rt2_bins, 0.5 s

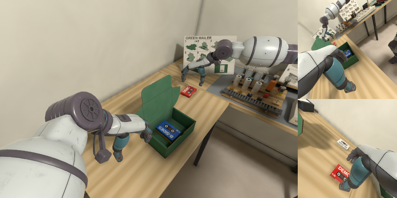R 720 -481 107, 0 1 -100, 98 21 1, 89, tips 21 3 153, 30 113 155, 5 112 155. L 622 121 174, 1 -1 -100, 10 100 -1, 90, tips 22 -2 153, 30 -113 155, 6 -113 154. Base. Camera 397 292 615, 51 -57 -64, -74 -67 0

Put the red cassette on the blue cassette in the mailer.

0 137 117 102 128 127 98 64 128 128 128 128 128 128 128 128 128 128 128 128 128 128 128 63 128 128 128 128 128 128 128 128 128 128 128 128
